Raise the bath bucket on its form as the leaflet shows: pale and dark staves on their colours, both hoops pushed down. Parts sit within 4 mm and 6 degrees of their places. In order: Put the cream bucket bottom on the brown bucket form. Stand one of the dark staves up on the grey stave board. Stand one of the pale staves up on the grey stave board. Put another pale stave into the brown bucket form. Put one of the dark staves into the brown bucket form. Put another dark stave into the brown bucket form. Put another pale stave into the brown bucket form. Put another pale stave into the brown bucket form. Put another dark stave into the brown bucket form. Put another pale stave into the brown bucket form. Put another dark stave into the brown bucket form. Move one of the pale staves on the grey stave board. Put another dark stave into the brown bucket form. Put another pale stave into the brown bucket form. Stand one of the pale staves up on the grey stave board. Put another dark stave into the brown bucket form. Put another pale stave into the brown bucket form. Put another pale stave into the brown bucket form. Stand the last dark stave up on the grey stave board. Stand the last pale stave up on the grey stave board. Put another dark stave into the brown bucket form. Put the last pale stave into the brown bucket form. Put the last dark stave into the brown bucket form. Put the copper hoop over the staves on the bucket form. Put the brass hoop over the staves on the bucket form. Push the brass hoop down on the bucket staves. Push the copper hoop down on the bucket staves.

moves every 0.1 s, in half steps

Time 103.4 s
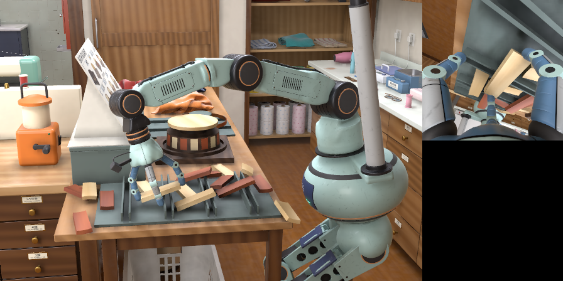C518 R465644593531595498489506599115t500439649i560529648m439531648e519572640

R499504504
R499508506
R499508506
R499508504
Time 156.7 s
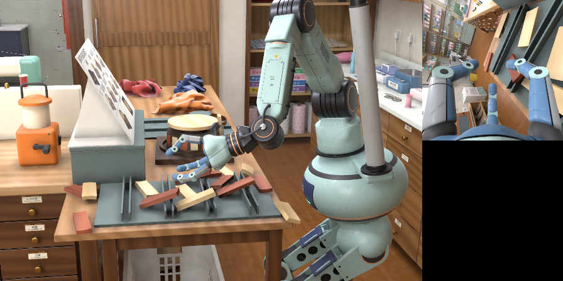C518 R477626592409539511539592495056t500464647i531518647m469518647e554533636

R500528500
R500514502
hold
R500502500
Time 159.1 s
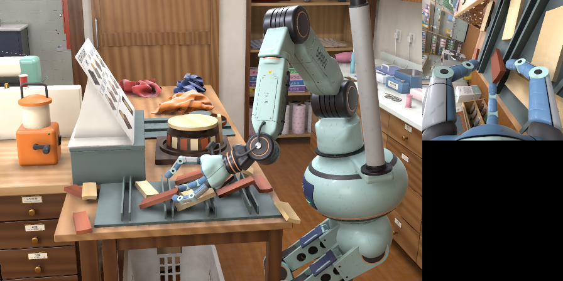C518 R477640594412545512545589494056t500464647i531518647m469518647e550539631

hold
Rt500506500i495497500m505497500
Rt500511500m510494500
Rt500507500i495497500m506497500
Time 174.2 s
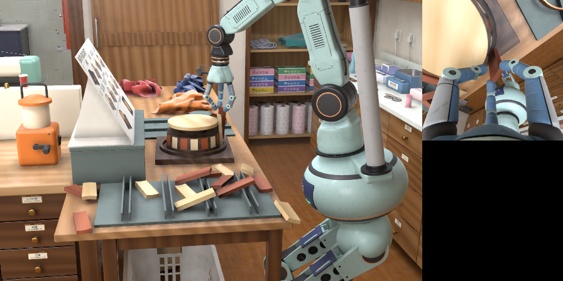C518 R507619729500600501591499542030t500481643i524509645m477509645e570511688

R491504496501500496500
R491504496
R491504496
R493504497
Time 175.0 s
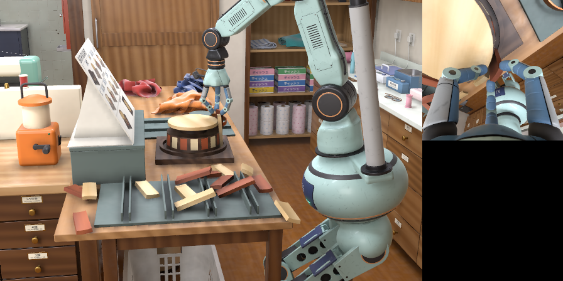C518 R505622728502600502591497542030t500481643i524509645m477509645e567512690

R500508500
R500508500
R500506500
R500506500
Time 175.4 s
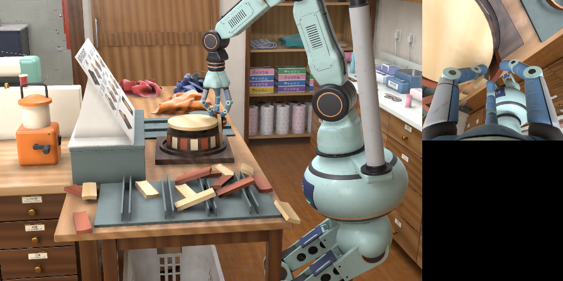C518 R505624728502600502591497542030t500481643i524509645m477509645e566513690

R500506500
R500500500
hold
hold
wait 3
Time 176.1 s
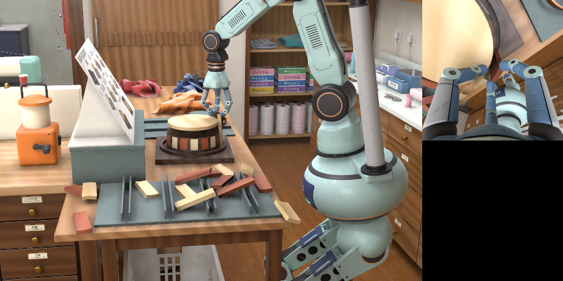C518 R505624728502600502591497542030t500481643i524508645m477508645e566513690

R498500498
R493500497i490498496m511498496
R493500497t500496501i494500498m507500498
R493500497t500490503i501504501m499505501
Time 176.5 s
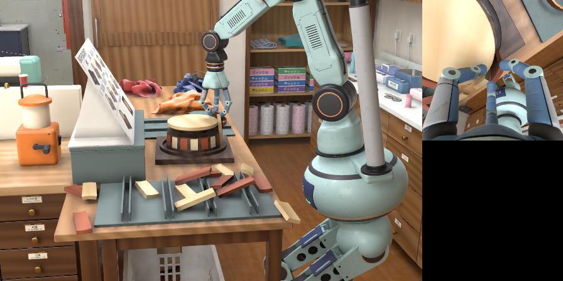C518 R504624727502600502591497542032t500479644i524509645m477510645e566513690

Rt500486503i506507501m493507501
R496500499t500489502i507508501m492507501
Ri505507501m493505501
R500498500i502504501m497502501
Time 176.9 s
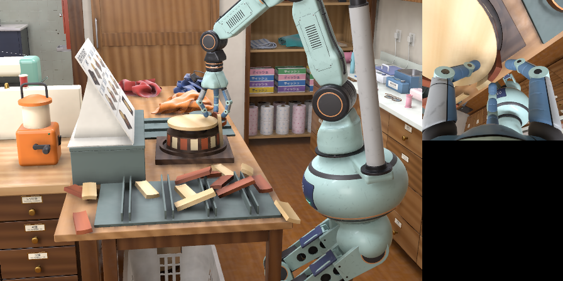C518 R503624727502600502591497542054t500466646i531517647m469518647e565513690

R502496500i500501500
R500492500t500499500
R502480500m501500500
R502466502
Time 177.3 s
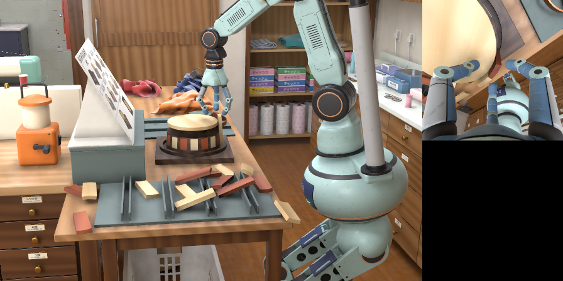C518 R504620727502600502591497542054t500465646i530517646m469518647e567512690

R502454502
R502450500
R500450500
R500456500
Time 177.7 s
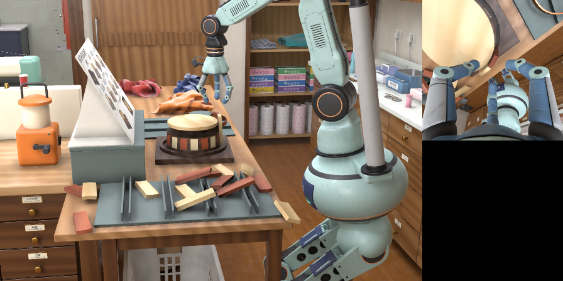C518 R504610727502600502591497542054t500465646i530517646m470518647e571511687

R500474500
R500492500
hold
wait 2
B499496500
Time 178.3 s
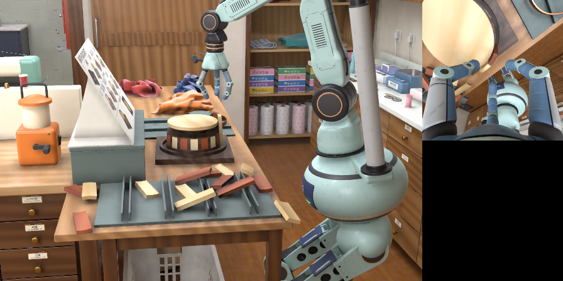C518 R504608727502600502591497542054t500465646i530517646m470518647e572510687

B496489500
B493481500
B491474500
B489470500
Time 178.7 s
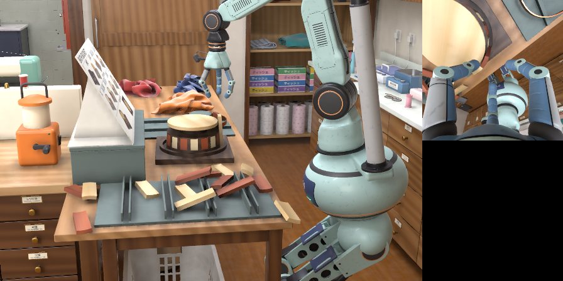C518 R506608734502600502591497542054t500465646i530517646m470518647e575510694

B488468500
B489469500
B490471500
B492477500
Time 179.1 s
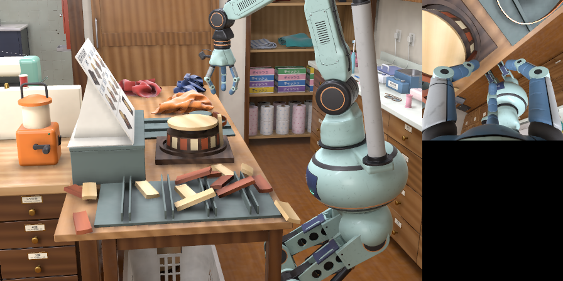C518 R511608748502600501591497542054t500465646i530517646m470518647e579510708

B494483500
B497490500
hold
hold
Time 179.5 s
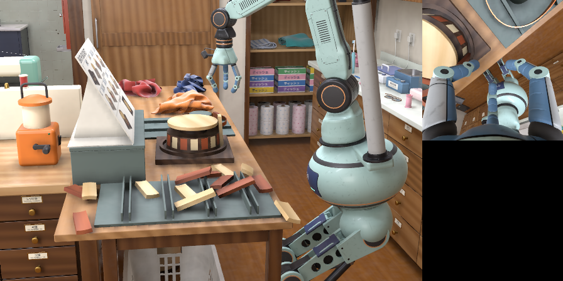C518 R512608753502600501591497542054t500465646i530517646m470518647e581510713

hold
hold
hold
hold
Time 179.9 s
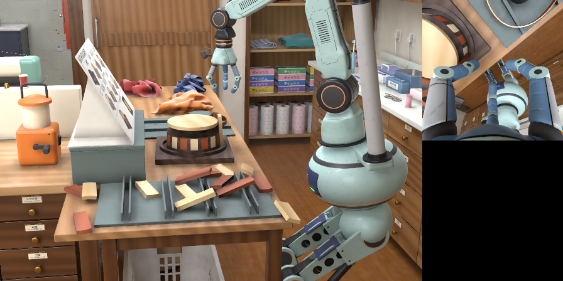C518 R512608753502600501591497542054t500465646i530517646m470518647e580510713

hold
R500498488498484502500t500499500i501501500m499500499
R497496474495464507500
R496492458494446509500m499500500
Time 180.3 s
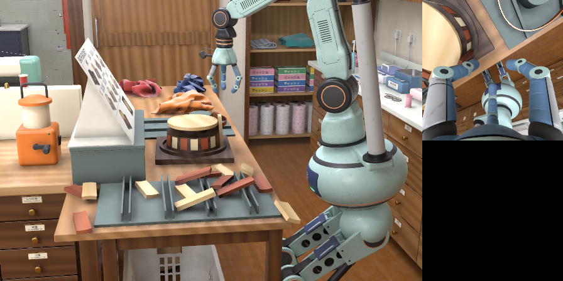C518 R511607749499600499582501557056t500464646i531518646m469518646e582510712

R496490448490434512500
R496490446488426511500
R494490446485426509500
R494492446485426507500
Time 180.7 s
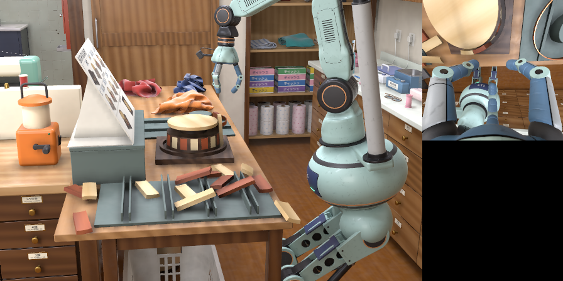C518 R510605737494599489540513591056t500464646i531518646m469518647e586509710

R494492446485426505500
R493490444482426501500
R491492445482426500500
R489494445483426497500
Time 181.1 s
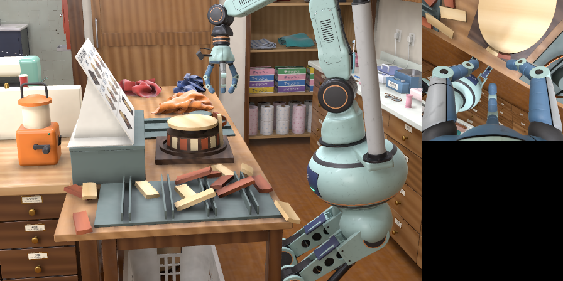C518 R509603724504597476486525596056t500464646i531518646m469518647e583510711

R491496445483426495500
R491500445484428493500
R491502445486428492500
R491502443486428491500
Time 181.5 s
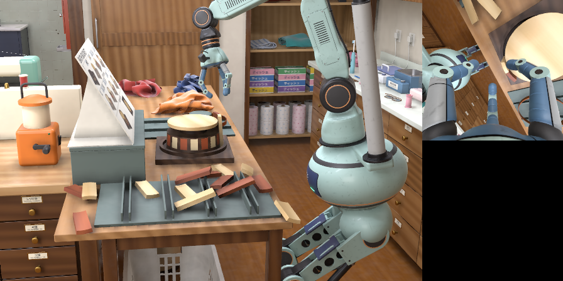C518 R507603712523593473440536571056t500464646i531518646m469518647e574512712

R491500443488430488500
R489500443489428486500
R491502443491428485500
R490502441493428485500
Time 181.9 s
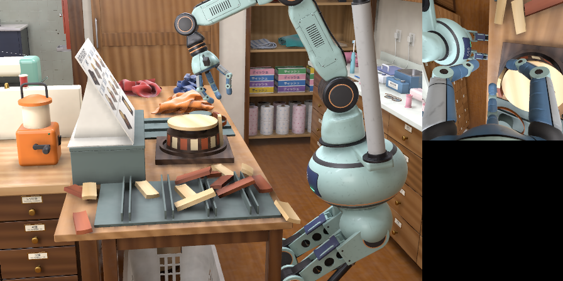C518 R506603700545588485416547528056t500464646i531518646m469518647e562518710

R492502438497428484500
R492502438499428484500
R492502438501428484500
R492502438503428483500
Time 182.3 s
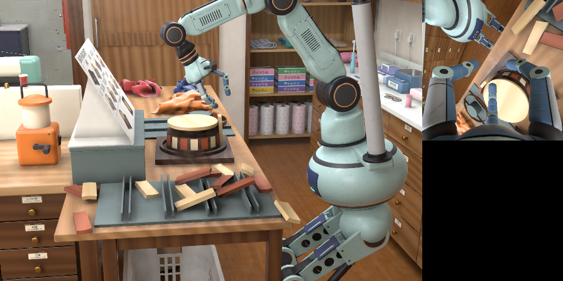C518 R504603687556582513420557481056t500464646i531518646m469518647e551525701

R494502440505430485500
R496502438508428486500
R496500438509428486500
R496500440512428488500
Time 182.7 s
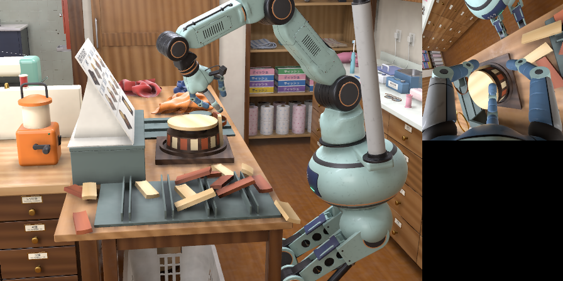C518 R503602675548574547447567448056t500464646i531518646m469518647e547531688

R498502439512428489500
R498506439515428493500
R499512443515428495500
R500524449516426497500
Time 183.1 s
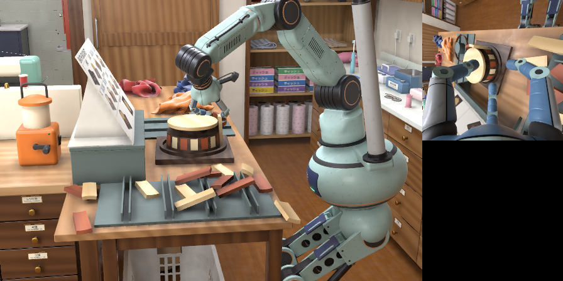C518 R502604663518566573484575436056t500464646i531518646m469518647e550534675

R501534455516428497500
R502538457516428499500
R502540457515428503500
R502538459515428505500
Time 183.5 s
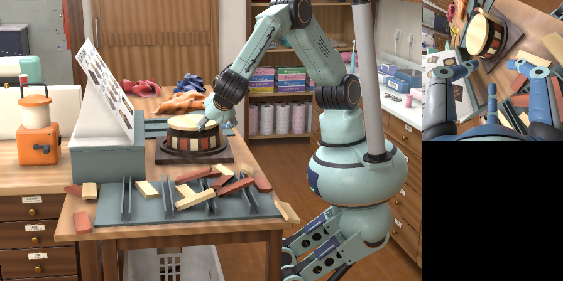C518 R501612654476556579516583446056t500464646i531518646m469518647e557533667

R503538461514428508500
R501540461512426510500
R501538461512428510500
R501538463511428512500
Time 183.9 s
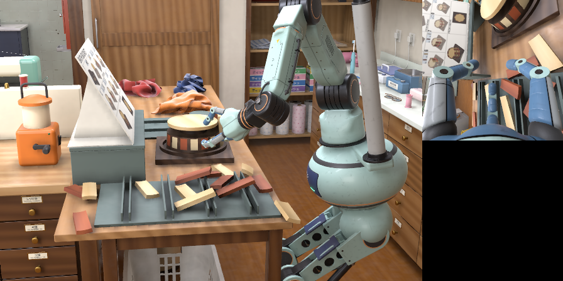C518 R499620645434545560534589470056t500464646i531518646m469518647e564530665

R499538464509428513500
R499538465507428513500
R498538468505432513500
R500532478500452510500
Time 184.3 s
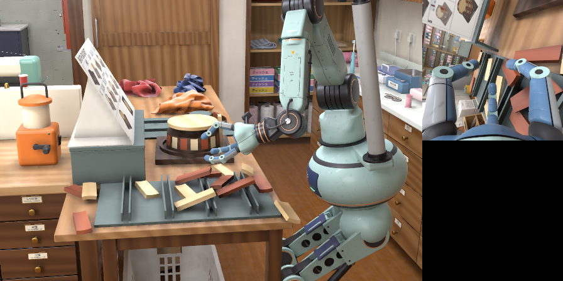C518 R499628637409536521535593493056t500464646i531518646m469518647e565529664

R500522488499472506500
R499514494499486504500
R498508498
hold
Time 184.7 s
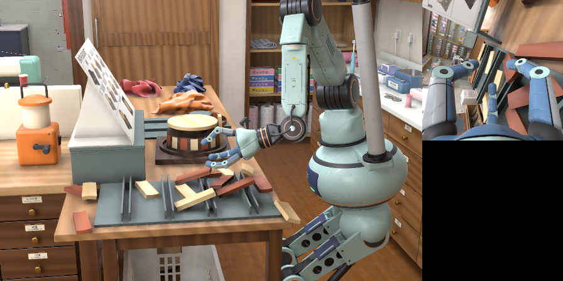C518 R498631635407533512533594495056t500464646i531518646m469518647e564531663

R498500502500500500500
hold
hold
hold
R500508502500500498500
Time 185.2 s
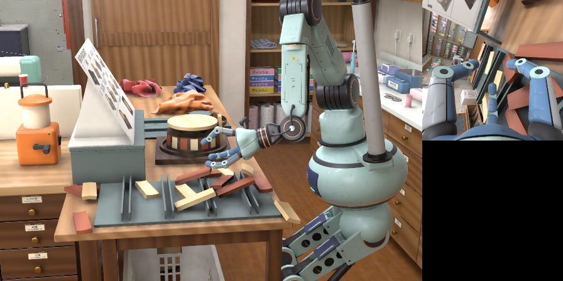C518 R498631636407534512533594496056t500464646i531518646m469518647e564531663

R499518504499500496500
R497526507499500496500
R497528507
R499520504500500498500
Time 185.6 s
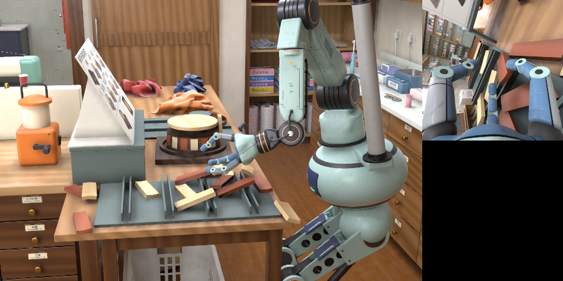C518 R498637637407536512535593495056t500464646i531518646m469518647e562533662

R500510500
R500504500
R500502500
hold
hold
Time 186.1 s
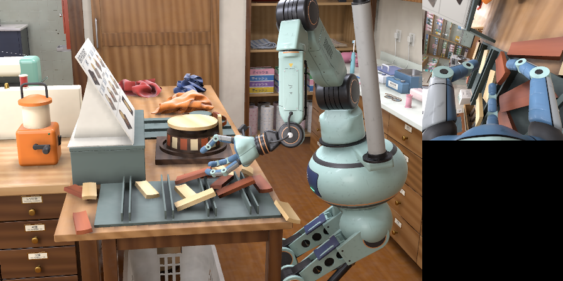C518 R498638637408536512536593495056t500464646i531518646m469518647e561534661

R500504500
R502506500
R502510498
R502512498
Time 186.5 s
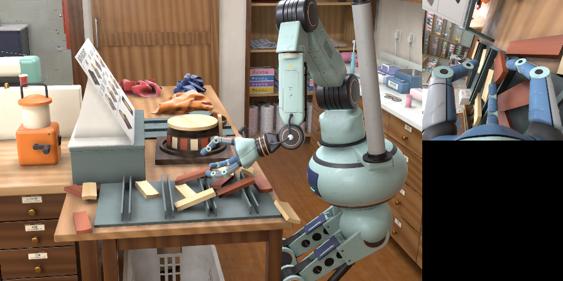C518 R498639637408536512536593495056t500464646i531518646m469518647e561535660

R500512500
R500510500
R500506500
hold
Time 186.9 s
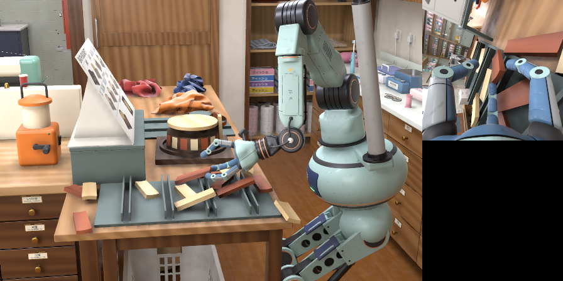C518 R498641637407536512536593495056t500464646i531518646m469518647e560536659

Rt500505500i495497500m506497500
Rt500501500i499499500m502499500
Rt500504499i494496498m507496498
Rt500504500i496497500m505497500
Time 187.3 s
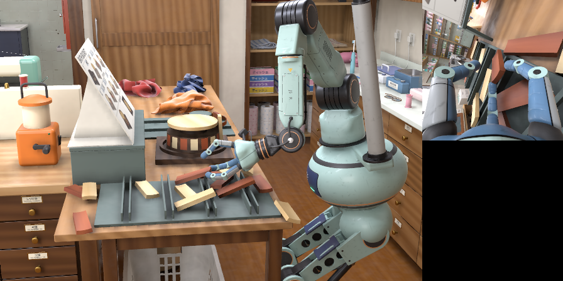C518 R498641637408536512536593495047t500467646i527516646m474515646e560536659

hold
Rt500503501i501501501m500500501
Rt500504500m499501500
Rt500501500i498500500m502499499
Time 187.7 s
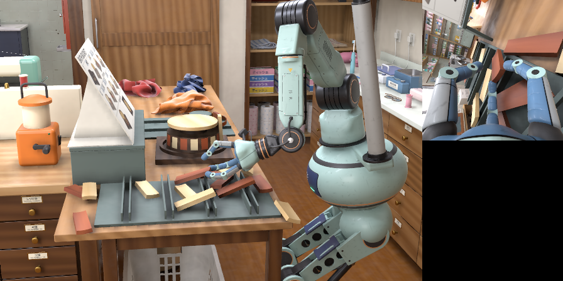C518 R498641637408536512536593495043t500472646i527516647m474514647e560536659

Rt500504499i492496498m508496498
Rt500507498i488493496m513493496
Rt500508497i486492495m514492495
Ri487494495
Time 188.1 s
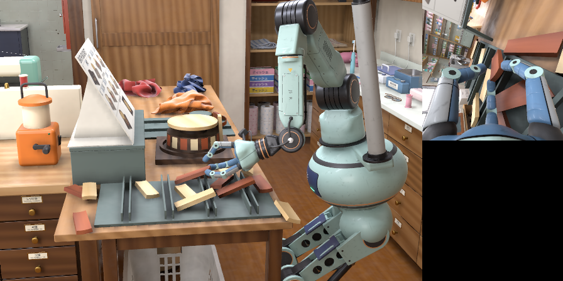C518 R498641637408536512536593495032t500480644i525511646m477508646e560536659

Rm512497495
Ri488497496
Rt500499500m512499496
hold
Rt500500501
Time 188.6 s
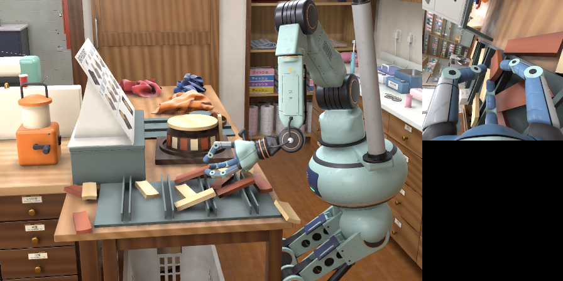C518 R498641637408536512536593495031t500480643i525510646m478508645e560536659

R498498500502500498500t500501500
R492486502499500486500i487497496m512498496
R483472505496500470500i488498496m512499496
R475460507494500456500t500494503i497503501m500505501
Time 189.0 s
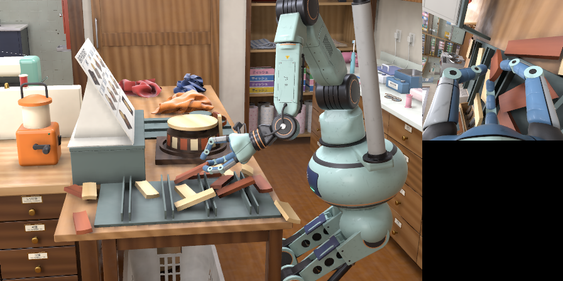C518 R496638637414550511549587494031t500481644i525510646m477508645e562530666

R467456508492502449500i496503501
R463456507492500447500i495503501m501506502
R460462506492498447500i494502500m503504501
R464470503493498453500m504503500
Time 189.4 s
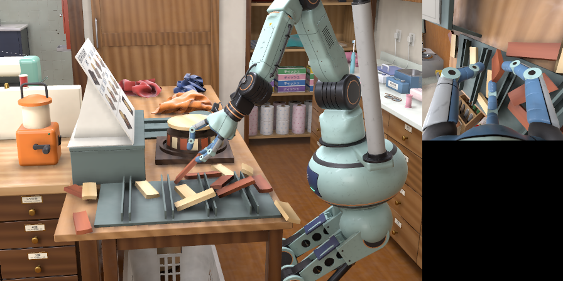C518 R488629639443582507581558488039t500475647i524515648m475515648e565520685

R472478501495498462500i495500499m505501499
R486488501496500480500i494499498m506500498
R496496501498500492500i494498498m506499498
Ri494498497m506498497
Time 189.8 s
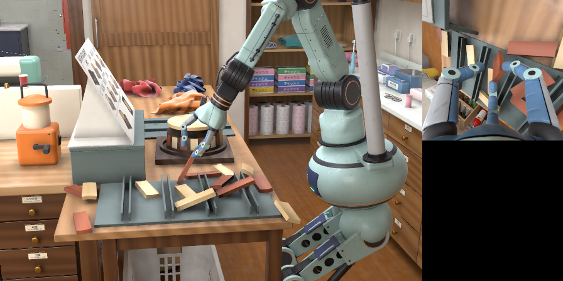C518 R486628638450587505586550488039t500475647i524514648m475515648e564520686

Ri494498497m507498497
Ri493498497m507498497
R500502500m508498498
Rm508497498
Ri492498498m509497498
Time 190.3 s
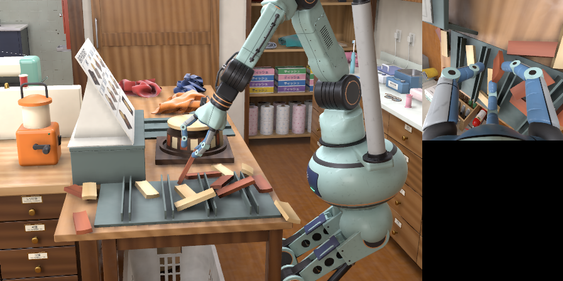C518 R486628639450587505586550488038t500475647i524513647m476514647e564520686

Rt500491500i501503498m500502498
Ri502504498m499504498
Ri502504498m498504498
Ri502503499m498503499
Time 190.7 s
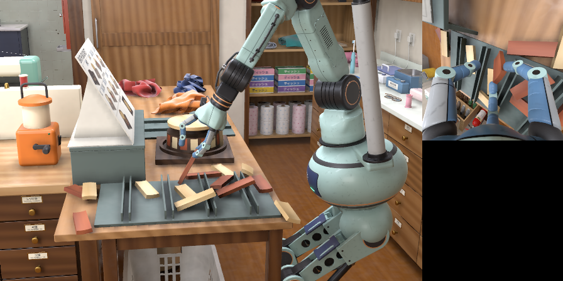C518 R486628639450587505586550488047t500466647i526516645m474517645e564520686

Ri503502501m497502501
Ri503500501m497500501
Ri503499501
Rm498499501
